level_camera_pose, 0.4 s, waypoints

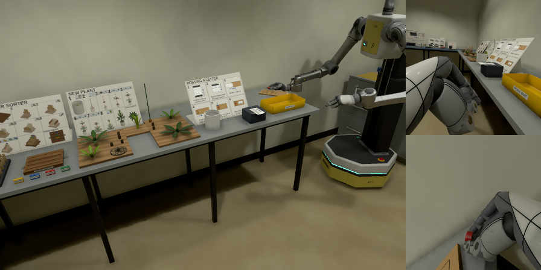R 551 757 2249, -95 10 -30, -30 0 95, 7, tips 16 35 134, 17 67 136, 7 48 68, -11 42 62. L 780 680 1607, -60 64 49, 79 38 48, 0, tips 23 -48 87, 19 -52 135, 7 -47 80, -11 -43 71. Base. Camera 1530, -2 47 88, 100 5 0
R638689812405510470470500595007t500500500i500500500m500500500r500500500 L695670652440564549579538548000t500500500i500500500m500500500r500500500 B500500500

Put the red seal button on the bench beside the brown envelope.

R638689812405511470470499595006t500499500i500501500 L695671657440564549579537548000t500500501m500500501
